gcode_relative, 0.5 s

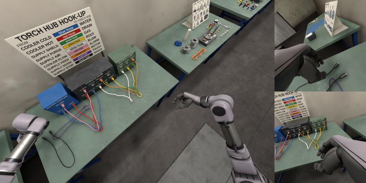R 421 -242 279, -29 63 -72, 95 27 -15, 23, tips 15 28 125, 22 66 125, 5 66 125, -11 40 66, -27 38 59. L 245 674 142, 3 6 -100, 78 -62 -1, 22, tips 15 -28 124, 22 -66 126, 5 -66 125, -11 -40 66, -27 -38 59. Base. Head 0 64. Camera 222 0 874, 44 0 -90, 0 -100 0

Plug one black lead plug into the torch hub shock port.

T1 G91 G1 X0.0 Y0.0 Z0.0 A0.0 B0.0 C0.0 S23.2
T2 G91 G1 X21.9 Y14.1 Z-79.9 A-0.1 B0.1 C-0.8 S22.5
